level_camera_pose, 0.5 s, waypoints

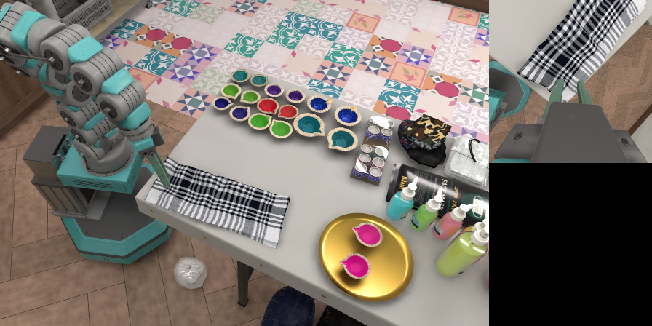R -198 795 541, 27 93 -25, 26 -32 -91, 26. Camera 856, 0 80 59, 100 0 0
R450699385527593475526468409026

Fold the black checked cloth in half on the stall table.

R454699377506599491479492402026
